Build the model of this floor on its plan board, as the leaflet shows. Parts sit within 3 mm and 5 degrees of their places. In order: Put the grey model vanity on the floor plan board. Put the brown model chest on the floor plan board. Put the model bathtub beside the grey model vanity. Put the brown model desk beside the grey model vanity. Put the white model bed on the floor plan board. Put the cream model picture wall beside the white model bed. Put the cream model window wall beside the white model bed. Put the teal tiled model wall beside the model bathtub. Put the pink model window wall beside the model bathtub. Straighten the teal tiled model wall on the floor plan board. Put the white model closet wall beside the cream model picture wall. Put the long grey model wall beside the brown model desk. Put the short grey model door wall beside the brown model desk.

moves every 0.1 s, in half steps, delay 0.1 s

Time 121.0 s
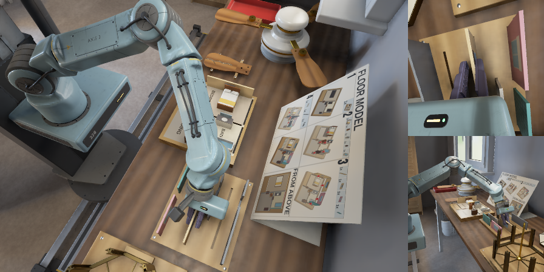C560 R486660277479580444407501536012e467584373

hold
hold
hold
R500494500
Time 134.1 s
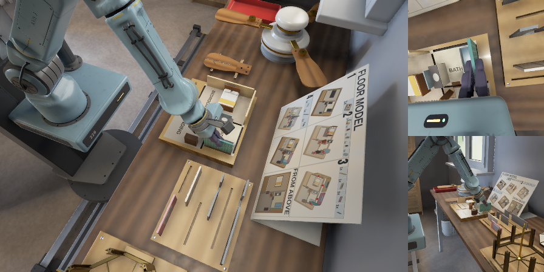C560 R507652332554582480463501407004e437543362

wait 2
R499502503499500503500
R499506503
R501508502
R500510500
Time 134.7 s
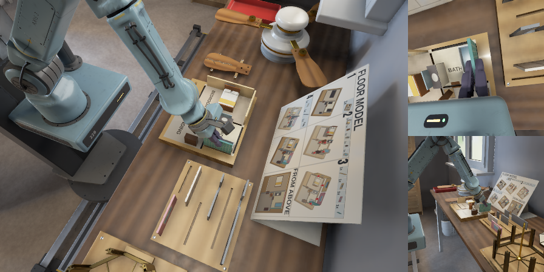C560 R507653332553582479463500407004e437544363

R500510500
R499510498
R499510498
R500510500
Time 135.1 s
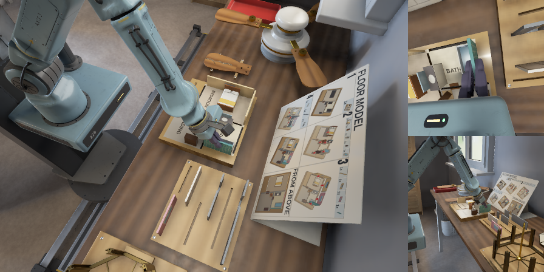C560 R507655332553582479463500407004e439545363

hold
R500502500
hold
hold
R500502500500500500510
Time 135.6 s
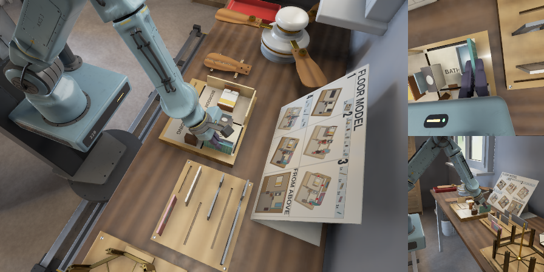C560 R507656332553582479463500407004e440546363

R500502500500500500503
hold
hold
hold
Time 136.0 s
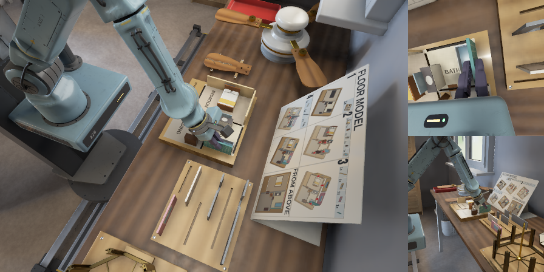C560 R507656332553582479463500407008e440546364

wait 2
R499500498
R499492498
R499478498
R500458500
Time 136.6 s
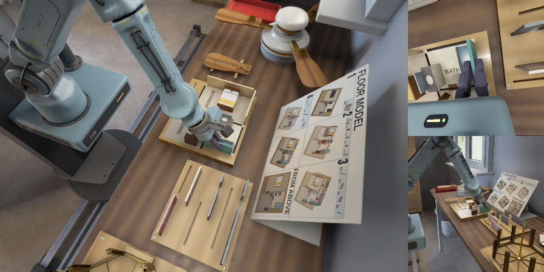C560 R507654332553582479463500407008e439545363

R500436500
R496420495
R489410485
R480426470500510500506
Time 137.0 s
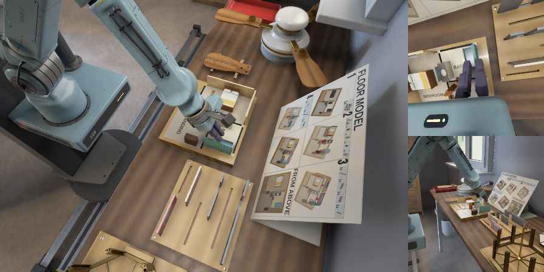C560 R506641331553582479463500407008e430538361

R471456454500524500500
R467482451500534500500
R469492455500538500500
R473494460500538500500
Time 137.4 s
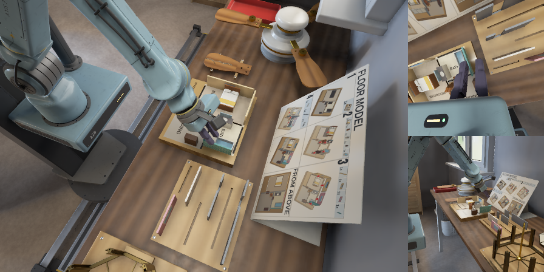C560 R500632322549582470447501415014e422533361

R473496460500538500500
R473496460497538499500
R472496462497538499500
R472498462500538500500
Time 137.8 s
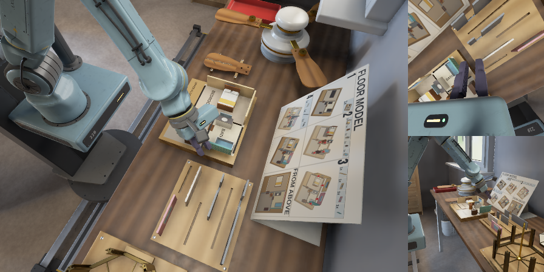C560 R493631312537582456423500436014e425534371

R471498460500538500500
R472498462498538501500
R473500464498538501500
R472502462500538500500
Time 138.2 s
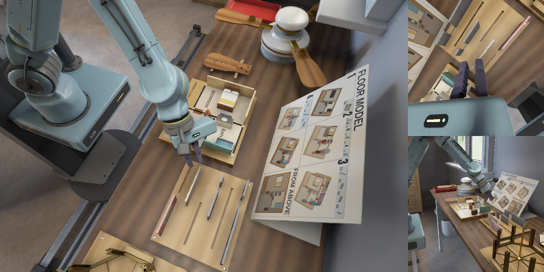C560 R487631304523582447408500461014e430537375

R470502463500538500500
R470504463500538500500
R471506465498536501500
R471508465498536501500
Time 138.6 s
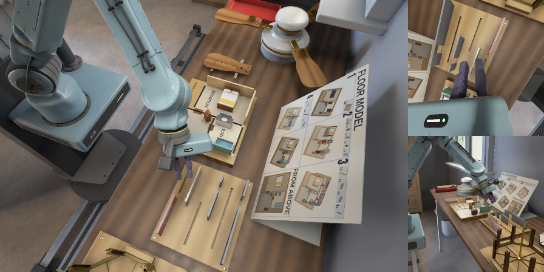C560 R480631296507581442401500488014e435541375

R471510465498538501500
R474512466499538498500
R473516468500538500500e535532495
R472524467498538501500e542538490
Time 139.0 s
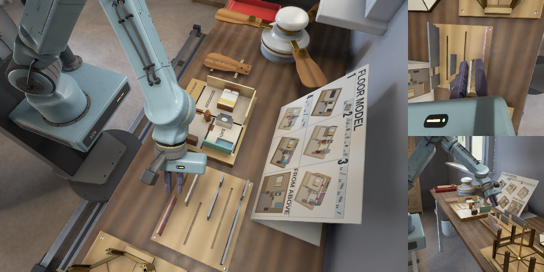C560 R474634288491581442401501517014e441546374

R471538465498536501500e545542482
R474552466500528500500
R480568476500514500500
R489566485
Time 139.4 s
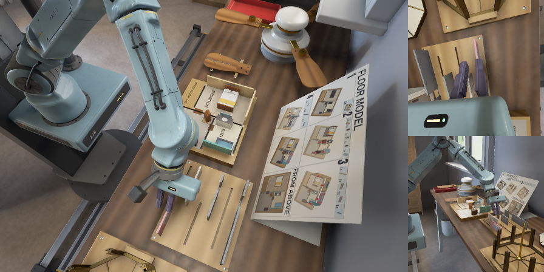C560 R469643282479581445407500536014e448553371

R496548495
R499528498
R500512500
hold
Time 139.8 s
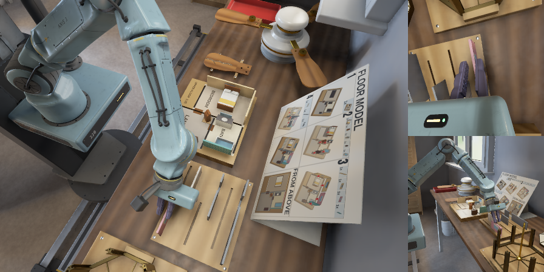C560 R468652281479581445407500536014e453559367

hold
hold
R503510501
R503522501
R503530501
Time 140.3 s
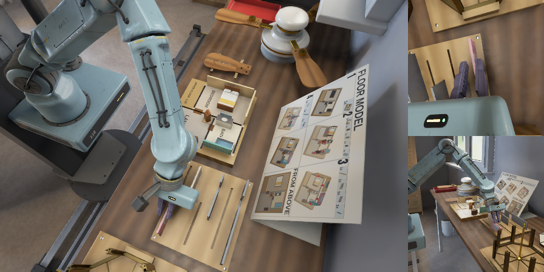C560 R468655281479581445407501536014e454561367

R504530498
R504524498
R504516498
R502508499
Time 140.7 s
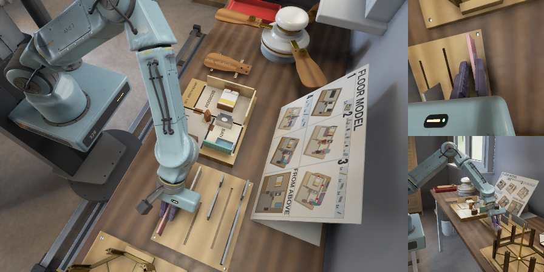C560 R469660281479581445407500536014e456564366

hold
hold
R501500502500500500486
hold
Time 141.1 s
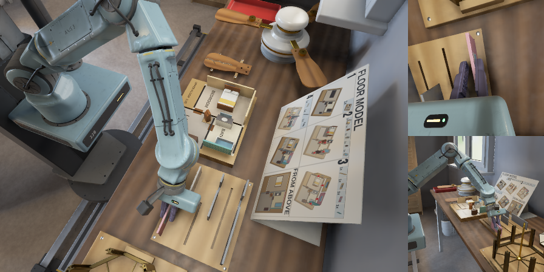C560 R469660281479581445407501536014e457565366

hold
hold
R500496500
R500486500
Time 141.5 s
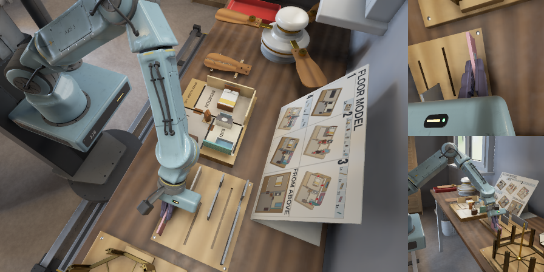C560 R469660281479581445407500536004e457565366

R500472500
R500452500
R500434500e473464512
R504416505e467456519
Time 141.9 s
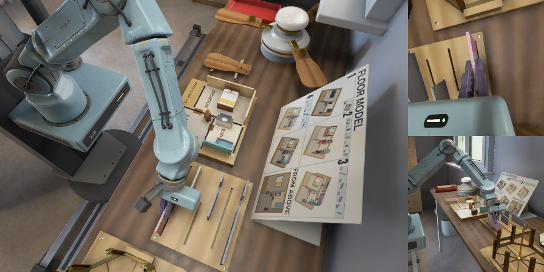C560 R469652281479581445407501536004e454561367

R514404516e461452524
R531408534e465460533
R545424552e476474544
R559444568e489490549
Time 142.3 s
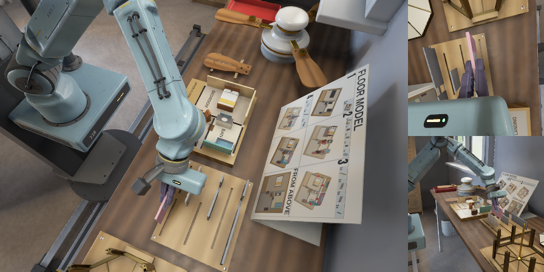C560 R474633286479581445407501536004e447551372

R565460576e500502548
R572474582e507512545
R572484582e513518543
R572490582e515522539
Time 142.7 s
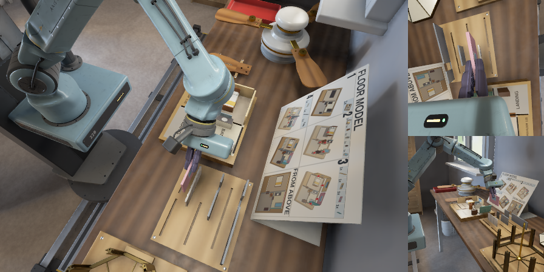C560 R490625305479581445407501536004e446552385

R574490585e516526536
R574494585e520532535
R573496583e523536531
R572506582
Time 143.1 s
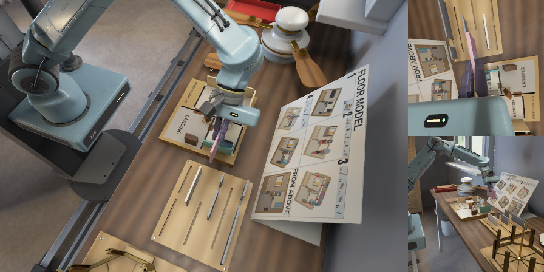C560 R505623321479581445407500536004e449556391

R568522579
R563548571
R549570555
R529588531
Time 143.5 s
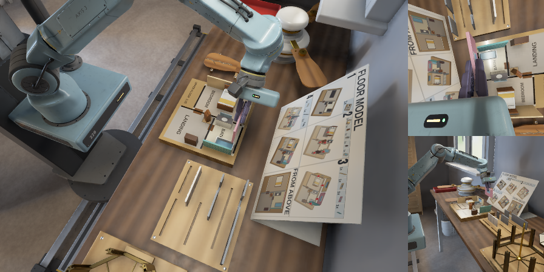C560 R520632338479581445407500536004e458570397

R512592512e524550513
R501578502
R500558500
R500540500
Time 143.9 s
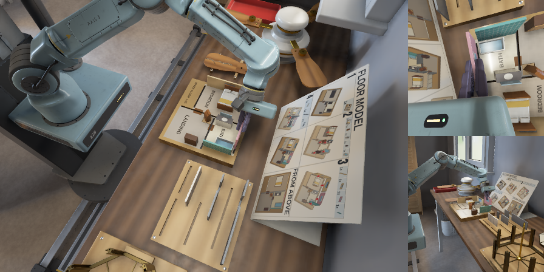C560 R521648340479581445407500536004e461577399

R500526500
R498514501
hold
hold
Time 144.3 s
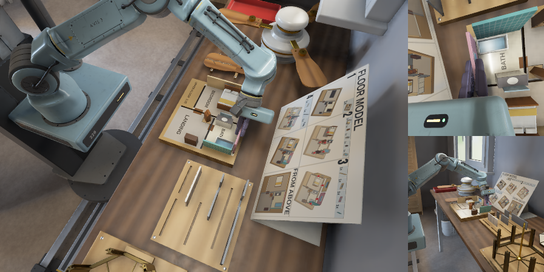C560 R521653340479581445407500536004e463580399

hold
R500500500
R501504502
R502506504
R503508501501500502500
R500510500
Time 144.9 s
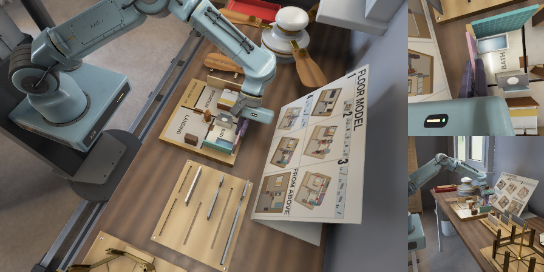C560 R521654340479581445407500536004e463581399

R500510500
R500510500
R500510500
R500508500
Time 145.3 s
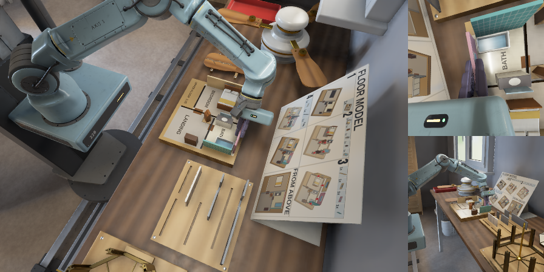C560 R521656340478581445407499536004e464582398

hold
hold
R500502500500500500510
R500502500500500500503
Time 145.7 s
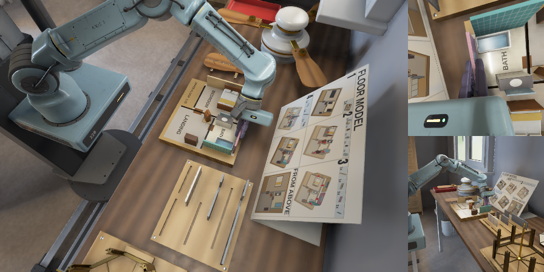C560 R521657340478581445407499536009e464583398

hold
hold
hold
hold
hold
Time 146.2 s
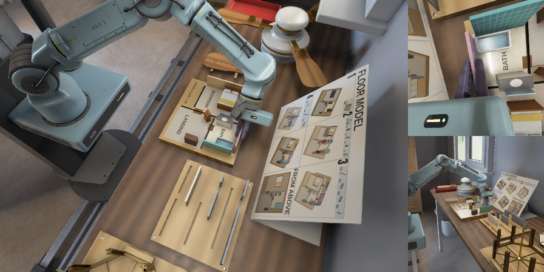C560 R521657340478581445407499536008e464583399

R498500501
R498498501
R498484501
R500468500
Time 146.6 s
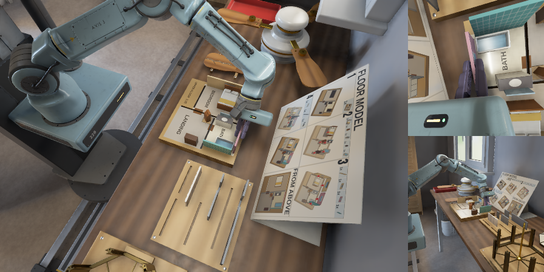C560 R521656341478581445407499536008e464582399

R500446500
R497432499500498500500e484466503
R490428493500490500500
R486438489500482500512
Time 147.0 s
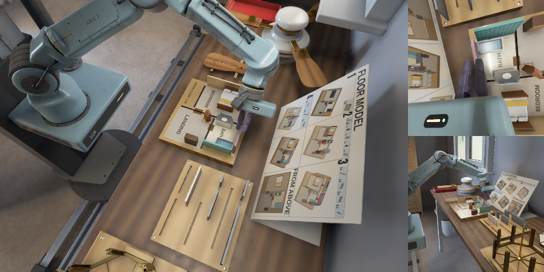C560 R521644340479581445406500535008e461577399

R488458488500472500500
R491480489500466500500
R491492489500464500500
R490494487500462500500
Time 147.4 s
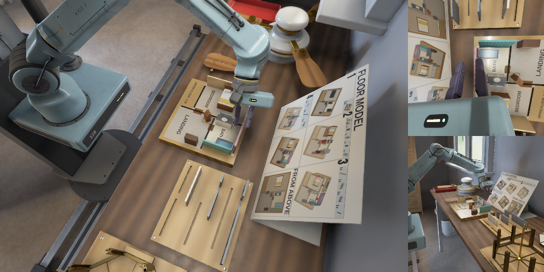C560 R518636337494581442401500510020e453563399

R489494490500462500500
R489496490500462500500
R489498490500462500500
R489500490500462500500
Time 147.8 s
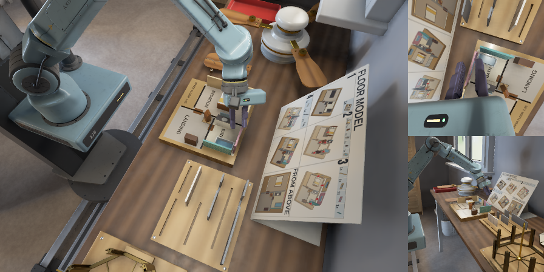C560 R516635335509581442401500485020e448556398

R489500490500464500500
R489500490502464499500
R489500490502462499500
R487500491500462500500
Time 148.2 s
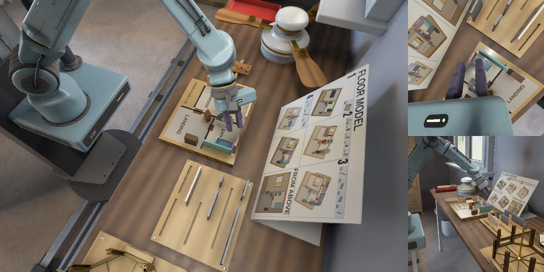C560 R513635333525581447409500458020e442549393

R488502492500462500500
R488504492500462500500
R487506491501464502500
R490508492501462502500
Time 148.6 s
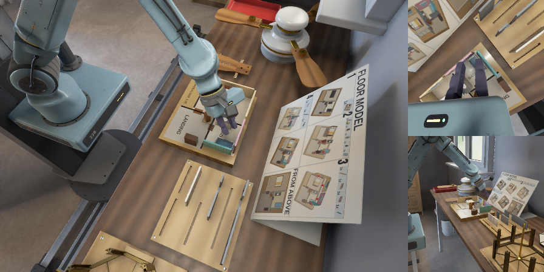C560 R511636332539581456425500434020e436542385

R490508492502462499500
R489510494502464499500
R489514496501462502500
R491520495501464502500
